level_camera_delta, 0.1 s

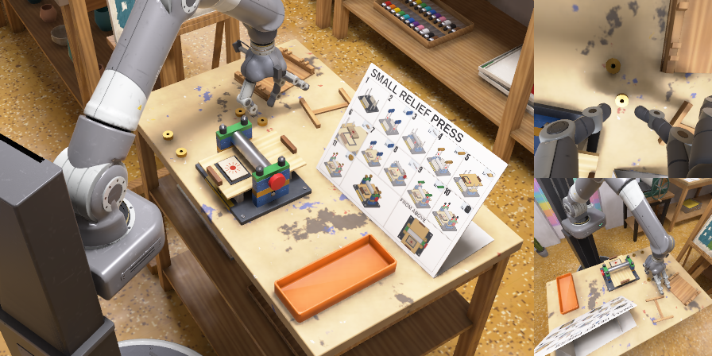R -16 1237 1503, -1 100 0, 75 0 67, 36, tips 0 -31 176, 30 122 160, 0 29 178, -30 125 157. Base. Camera 1305, 0 71 71, 100 0 0

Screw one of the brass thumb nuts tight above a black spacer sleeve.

R500504499500497500499t500500500i500504496m500500500r500500500 B500500500
